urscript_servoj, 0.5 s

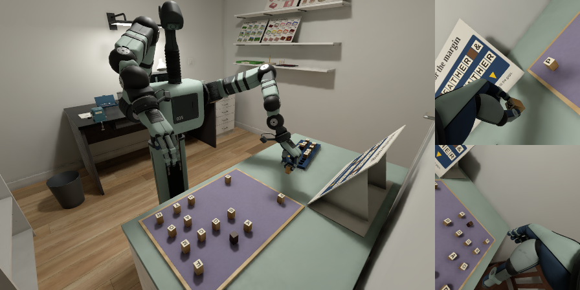R joints 165 -13 -38 115 -39 -18 -2, 482 -292 303, 0 0 -100, 100 0 0, 81, tips 13 -10 103, 18 89 104, 3 90 105, -11 90 102. L joints 118 33 49 99 48 16 -24, 583 200 93, 0 1 -100, -100 -7 0, 7, tips 13 -25 105, 14 -53 105, 6 -38 52, -8 -36 46. Torso joints 691. Base. Camera 924 -499 561, -67 59 -45, 66 75 -1
servoj([2.8752, -0.2336, -0.6596, 2.0018, -0.6818, -0.3210, -0.0393]) # right
rq_move(0) # right
set_thumb([0.013, -0.010, 0.103]) # right
set_index([0.018, 0.089, 0.104]) # right
set_middle([0.003, 0.090, 0.105]) # right
set_ring([-0.011, 0.090, 0.102]) # right
servoj([2.0508, 0.5744, 0.8582, 1.7255, 0.8322, 0.2719, -0.4126]) # left
rq_move(232) # left
set_thumb([0.013, -0.025, 0.105]) # left
set_index([0.014, -0.053, 0.105]) # left
set_middle([0.006, -0.038, 0.052]) # left
set_ring([-0.008, -0.036, 0.046]) # left
set_torso([0.691])
set_base([0.000, 0.000, 0.0000])

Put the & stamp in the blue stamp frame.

servoj([2.1670, 0.8911, 0.7041, 1.7795, 0.7551, 0.2590, -0.6261]) # left
rq_move(255) # left
set_thumb([0.015, -0.037, 0.101]) # left
set_index([0.015, -0.041, 0.101]) # left
set_middle([0.006, -0.037, 0.053]) # left
set_base([0.000, 0.000, 0.0003])
